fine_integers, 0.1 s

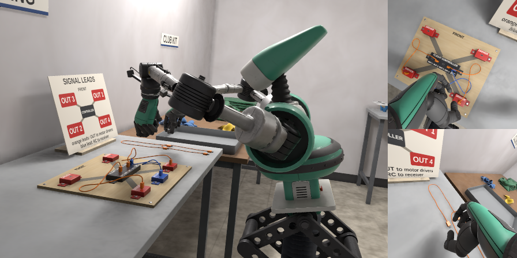R 550 -245 79, 14 11 -99, 58 -81 -1, 12, tips 17 28 107, 18 66 108, 6 43 75, -10 40 66, -21 40 59. L 502 64 151, -23 -68 -69, -38 -60 71, 12, tips 17 -28 107, 17 -66 108, 6 -43 74, -10 -40 66, -21 -39 60. Base. Camera 46 1324 419, 24 -95 -19, -96 -26 8
54995,-24461,7882,-29240,-9419,-2506,1222,1744,2761,10659,1755,6634,10751,639,4332,7467,-979,4020,6629,-2093,3952,5918,50174,6433,15090,22690,-5729,-824,1174,1747,-2779,10662,1738,-6601,10754,579,-4305,7371,-967,-4006,6634,-2134,-3898,5959,0,0,0

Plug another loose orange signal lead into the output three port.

55352,-27556,7878,-30107,-7047,-1991,1213,1750,2796,10664,1727,6582,10775,637,4333,7403,-988,3955,6584,-2068,3955,5904,50192,6439,15092,22690,-5726,-823,1149,1782,-2758,10623,1731,-6550,10745,572,-4317,7394,-968,-4008,6648,-2077,-3883,5924,6,2,1
